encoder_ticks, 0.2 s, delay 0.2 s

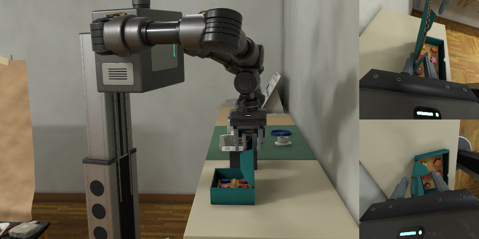R joints 92 13 -109 107 -71 -4 78, 455 -91 186, 0 1 -100, -96 -26 -1, 61. L joints 56 46 -101 117 -8 -12 54, 417 69 143, 22 -81 -54, -96 -26 0, 24. Torso joints 862. Base. Camera 818 -1455 534, -39 90 -18, 92 39 -4
3092,2192,803,3265,1245,2001,2937,61,2683,2576,897,3374,1955,1914,2658,24,862,0,0,2048

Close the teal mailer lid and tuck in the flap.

3227,2114,791,3230,1276,2146,2981,77,2683,2576,898,3372,1955,1915,2660,23,862,0,0,2048
